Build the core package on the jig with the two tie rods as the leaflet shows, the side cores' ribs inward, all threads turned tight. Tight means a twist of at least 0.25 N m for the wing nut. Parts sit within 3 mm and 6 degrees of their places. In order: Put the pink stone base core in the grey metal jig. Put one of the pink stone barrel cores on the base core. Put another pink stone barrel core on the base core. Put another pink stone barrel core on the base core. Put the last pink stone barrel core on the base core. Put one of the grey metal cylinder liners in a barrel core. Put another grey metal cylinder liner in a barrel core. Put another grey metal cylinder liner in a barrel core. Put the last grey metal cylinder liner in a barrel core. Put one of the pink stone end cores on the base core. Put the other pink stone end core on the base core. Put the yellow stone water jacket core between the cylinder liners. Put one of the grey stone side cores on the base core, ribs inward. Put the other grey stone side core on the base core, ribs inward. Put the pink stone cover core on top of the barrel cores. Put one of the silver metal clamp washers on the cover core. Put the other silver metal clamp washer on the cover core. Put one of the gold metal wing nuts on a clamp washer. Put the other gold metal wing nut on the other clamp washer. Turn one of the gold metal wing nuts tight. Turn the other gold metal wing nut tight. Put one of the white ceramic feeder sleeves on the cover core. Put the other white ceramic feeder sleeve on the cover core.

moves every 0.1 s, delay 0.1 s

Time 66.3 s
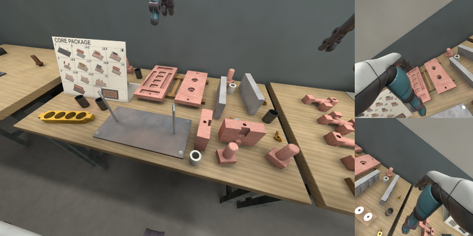C549 R618535340500600500521500598119t521486652i530630654m506630655e662549238 L490516366499600501479501402119t522514652i530370654m506370654e380507319 E512549

hold
R500497500 L500498500e501503502
R500492499e500491498 L500492499e506507507
R500485499e500484497 L500486499e509507509
R500479499e500478496 L500480499e510502508
R500475500e499474498 L500475499e511497507
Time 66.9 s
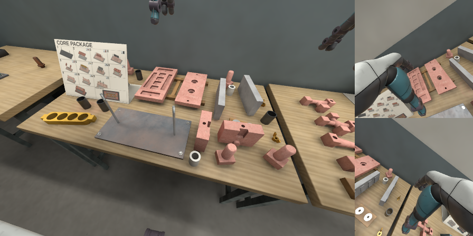C549 R618535341500600500521500598119t521486652i530630654m506630655e662550238 L490515366500600501479501402119t522514652i530370654m506370654e382513322 E512549

R500470500501500500500e499472499 L500470500e513492507
R500472500e499475500 L500473500e511491506
R500478500e499479499 L501478500501500501500e508491504
R500481500e499480499 L500480500e506489502
R500481500e499480499 L500481500e505489502
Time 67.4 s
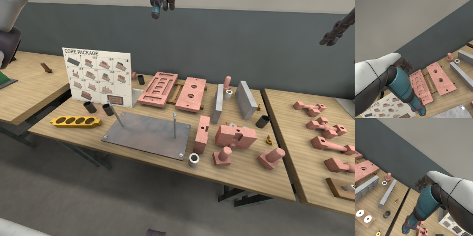C549 R619532343500600501521499598119t521486652i530630654m506630655e662548240 L490513369500600501479501402119t522514652i530370654m506370654e388521328 E512549

R500482499e499481498 L500482500500500500500e505490501
R500479500e499479498 L501479500e506488502
R500478500e499477498 L500479500e506487501
R500478500e499476498 L500479500e506487501
R500480500e499477497 L500480500e506488501
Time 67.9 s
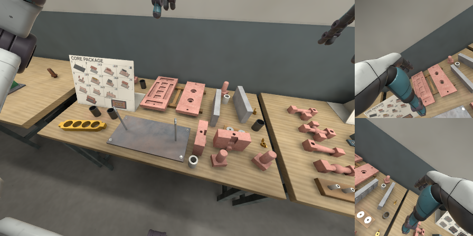C549 R619532346500600501521499598119t521486652i530630654m506630655e662548242 L491513371500600501479501402119t522514652i530370654m506370654e392526331 E512549

R500479500e499477497 L501479500e508488502
R500481500e499478497 L500481501e509491502
R500486501e499480496 L500486501e508495501
R500494501499500500500e500485494 L501494501499500500500e507500501
R500500501 L501500501e507506502
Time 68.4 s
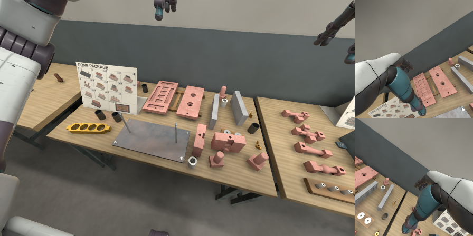C549 R620535350500600501521499598119t521486652i530630654m506630655e662548244 L492515375500600501479501402119t522514652i530370654m506370654e396532335 E512549

L500503501e505506502
Le502501501
hold
hold
E495501
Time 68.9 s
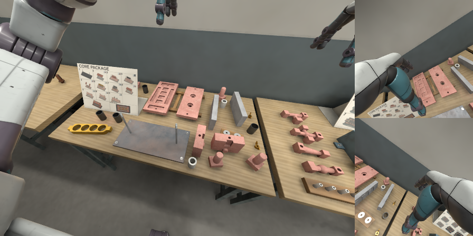C549 R620537350500600500521500598119t521486652i530630654m506630655e663547244 L492517376500600500479500402119t522514652i530370654m506370654e398535336 E512549

E478503
E458506
E449507
E460506
hold
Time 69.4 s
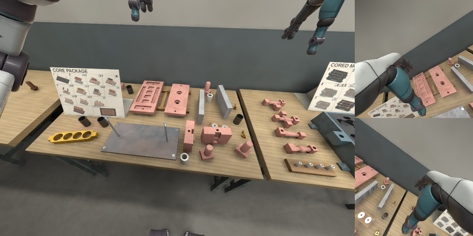C550 R600536368500600500505500600119t521486652i530630654m506630655e659547269 L469517373500600501495500400119t522514652i530370654m506370654e383535319 E503551

hold
hold
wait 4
Li499500500m500506500
Li496500500m500535495
Li494500499m501565470
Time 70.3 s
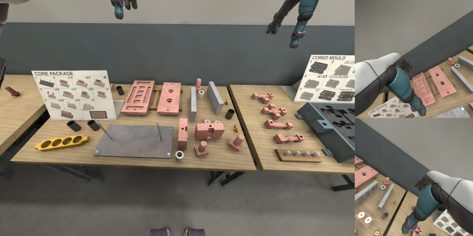C551 R593536373500600500500500600119t521486652i530630654m506630655e656547278 L462517371500600501500501400119t522514652i530370654m506371654e378535313 E500551

Li493500499m502562449
Lm503536448
Lm502511469
hold
Lm500501496
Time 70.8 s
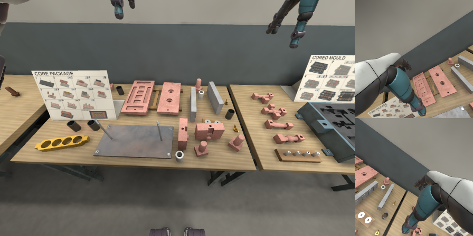C551 R593536373500600500500500600119t521486652i530630654m506630655e656547278 L462517371500600501500501400086t522514652i522370653m508445597e378535313 E500551

hold
hold
Ri498500500m500484500
Ri495500500m500452488
Ri493500499m502432459
Ri494500499m503446442
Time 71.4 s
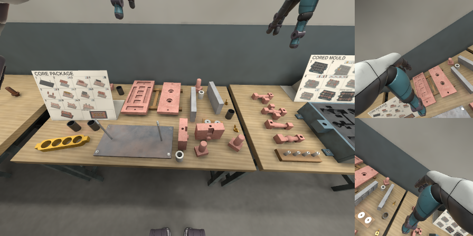C551 R593536373500600500500500600112t521486652i528629654m506608653e656547278 L462517371500600501500501400085t522514652i522370653m508446593e378535313 E500551

Rm503475454
hold
Rm500499494
hold
hold
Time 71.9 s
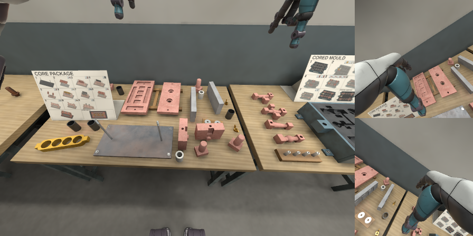C551 R593536373500600500500500600085t521486652i522629653m509555593e656547278 L462517371500600501500501400085t522514652i522370653m508446593e378535313 E500551

R492506503500500501500t500502500i500491502 L496509504500500501500t500498500i500509502e490499493
R481514506t500505501i500488502 L490520508500500502500t500495501i500512502e480495485
R466525511500500502500t500508501i500486501 L482535514500500503500t500492501i500513501e469490475
R454531515501500503500t500509501i500493500 L476547518500500503500t500491501e466494471
R449536517500501503500t500510500i500495500 L473553521500500502500t500490500i500505500e473509476
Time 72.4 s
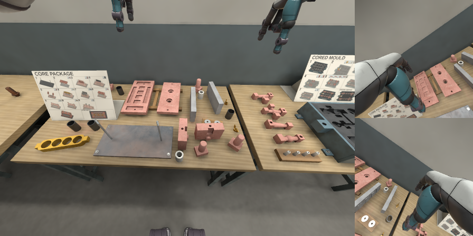C551 R583543376497600500500500600071t522493653i522615654m508555593e654550281 L457527375495600500500500400071t522507653i522384654m508446593e371532308 E500551

R449537517500501503500t500510500i500496500 L474554521500501502500t500490500i500505500e479522481
R449538517500500504500t500503501i500494501 L475555521501501503500t500497501i500506501e485525485
R450536516501500504500t500511501i500486500m500500497 L476554521501500504500t500489501i501514500m500500497e485524485
R450536515501500504500t500503500i499500500m500499500 L476554520501500504500t500497500i499500500m500499500e487522486
R450536515501500504500t500505500i500497500m500500499 L475553520501500503500t500494500i500503500m500500499e490524487
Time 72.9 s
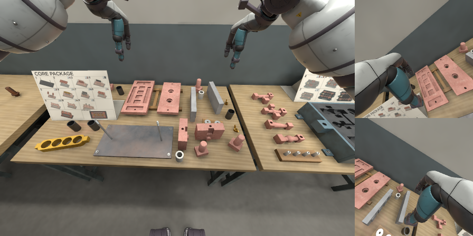C551 R556562384491600500501500600052t522506654i522603655m508555592e642560294 L444555386490599500499500400052t522494654i522397655m508446591e361541298 E500551

R451535516501500503500t500498499i500507500m500500501 L475551520501501503500t499502499i499493500m500500502e493527489
R453534516501501503500 L476551519501501503500i500496500e494524490
R453536515501501504500m500500501 L476552519501500504500
R451535515501500504500 L476552520501500504500t500501500
R450535516501500504500 L476553520501500504500
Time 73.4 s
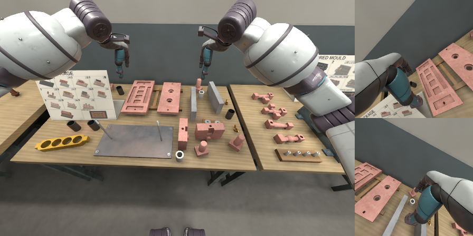C551 R530581392485599500502500600056t522506653i522610655m508554593e627571305 L431582397483599501499500400056t521494653i521390655m508446593e357553292 E500551

R450536516501501503500 L475554520501500504500e498517493
R450537516501501503500 L474554521501501504500e499515494
R450536516501500504500 L474554521501501504500e501516496
R450537516501500504500 L475554520501500503500e503518498
R450537516502501504500 L475553520502500503500e504518499
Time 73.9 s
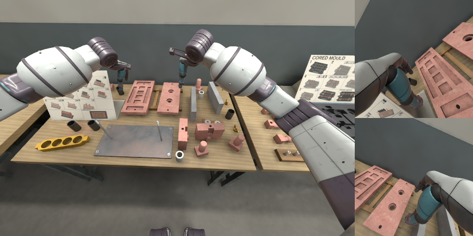C551 R502600401478598500502500600056t522506653i522610655m508554593e608582314 L417611408476597501498500400056t521494653i521390655m508446593e357562290 E500551

R450536516502501504500 L478548517502500503500e505516500
R450536516501501504500 L483540513501501503500e505514501
R450536516501500504500 L491528508e504510501
R451536516502500504500 L497518503501500501500
R457532514502501503500e461515502 L499508501
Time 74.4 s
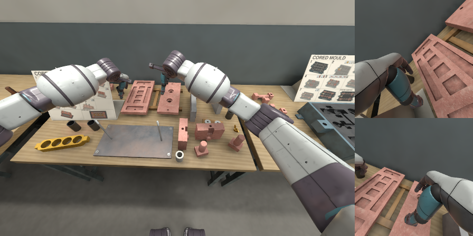C551 R475619409472596501503500600056t522506653i522610655m508554593e586591318 L408631414473596501497500400056t521494653i521390655m508446593e360569290 E500551

R466529511501501503500e467514500
R480522507
R494514504 L501499500
R501508501
hold
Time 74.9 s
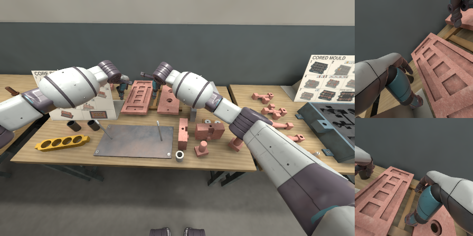C551 R463631413469595502504500600056t522506653i522610655m508554593e572597319 L408632415472596502497501400056t521494653i521390655m508446593e360570290 E500551

R501501500501500500500
hold
R500500500
Le499491502
Le497481504
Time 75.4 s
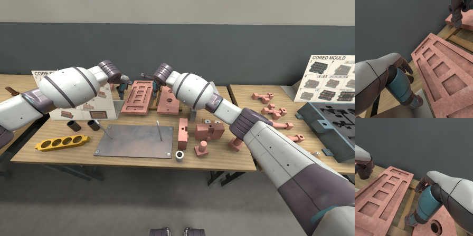C551 R463632413469595502504499600056t522506653i522610655m508554593e572597318 L408632415472596502497501400056t521494653i521390655m508446593e360570290 E500551

Le497475506
Le497476505
Le498475505
Le499475505
Le500476505
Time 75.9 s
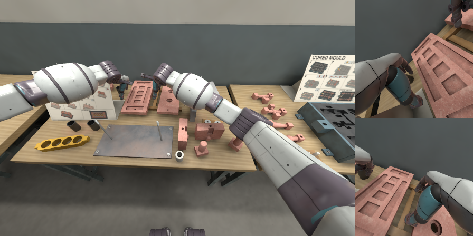C551 R463632413469595502504499600056t522506653i522610655m508554593e572597318 L408632415472596502497501400056t521494653i521390655m508446593e359559293 E500551

Le501475506
Le502475506
Le503475506
Le504475507
L500499500e505475507
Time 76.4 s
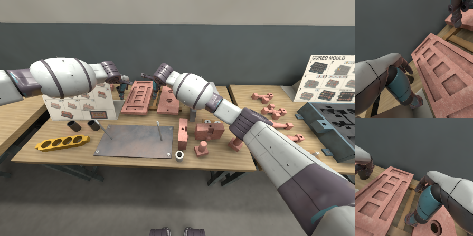C551 R463632414469595503504499600056t522506653i522610655m508554593e572597318 L409633415472596502497501400056t521494653i521390655m508446593e360546296 E500551

L500499500e506475507
Le508473508
Le508475507
Le509474507
Le511474508
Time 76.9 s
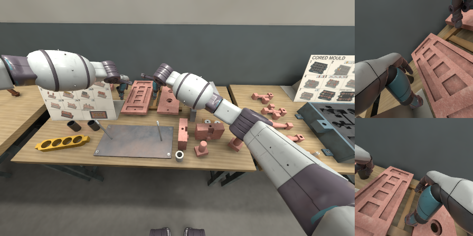C551 R463632413469595502504499600056t522506653i522610655m508554593e572597318 L408633415472596502497501400056t521494653i521390655m508446593e363533300 E500551

Le511478508
hold
hold
L499499500
hold
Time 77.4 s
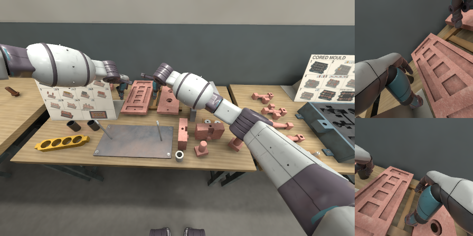C551 R463632413469595502504499600056t522506653i522610655m508554593e572597318 L409632414472596502497501400056t521494653i521390655m508446593e367524302 E500551

hold
hold
Re506486506
Re512473512
Re514466514
R501500500e512466513
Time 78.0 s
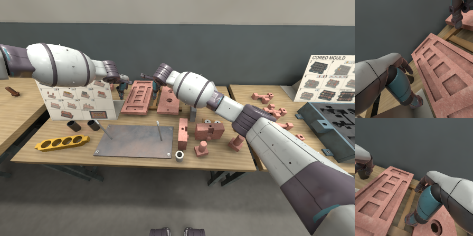C551 R463632413469595503504498600056t522506653i522610655m508554593e574592321 L408632415472596502497501400056t521494653i521390655m508446593e367524302 E500551

R501498501e510465513
Re508465512
Re506465511
Re503464510
Re501464510
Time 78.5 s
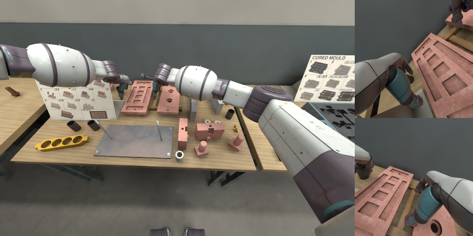C551 R463632413469595503504498600056t522506653i522610655m508554593e579574327 L408632415472596502497501400056t521494653i521390655m508446593e367524302 E500551

R501499501e500463509
Re498463508
Re496463507
Re493463507
Re491463506
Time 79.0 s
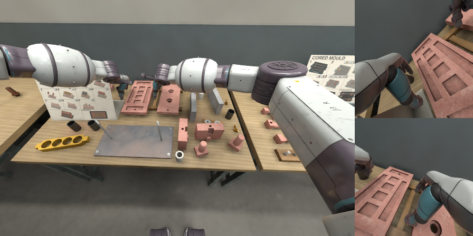C551 R463632414469595503503498600056t522506653i522610655m508554593e579555332 L408632415472596502497501400056t521494653i521390655m508446593e367524302 E500551

R501499500e490466505
Re495479502
hold
R500500500
hold
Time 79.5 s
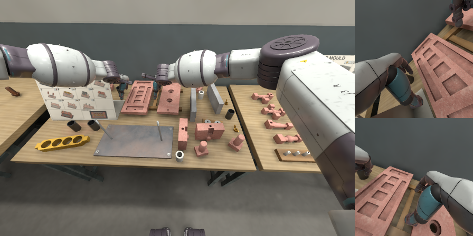C551 R463632413469595502503499600056t522506653i522610655m508554593e576542334 L408632415472596502497501400056t521494653i521390655m508446593e367524302 E500551

hold
R500504500 L498503500
R501509499 L496507500e496511498
R501516499 L495514500e493521496
R501521499 L495519500e492524494
